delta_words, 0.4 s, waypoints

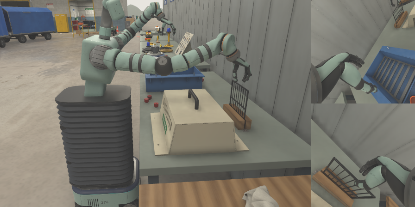R 400 292 1031, 0 100 0, 100 0 6, 23, tips 13 22 105, 18 58 105, 3 58 105. L 88 126 1685, 1 100 0, -97 1 24, 68, tips 13 1 105, 18 -80 105, 3 -79 106. Base. Camera 507, -1 37 93, 100 2 0

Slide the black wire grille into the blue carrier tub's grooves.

R down 22 near 1 tipaway 0 open 1t500500500i500500500m500500500 L right 0 tipaway 0 open 1t500500500i500500500m500499500 B500500500
